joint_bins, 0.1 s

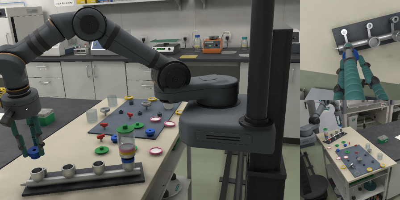R joints -29 -2 46 73 -31 73 52, 604 268 147, 7 -15 -99, -59 -80 8, 41. Torso joints 771. Base. Camera -25 944 564, 30 -90 -31, -95 -30 -6

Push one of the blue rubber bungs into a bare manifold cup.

128 128 131 129 129 123 131 68 128 128 128 128
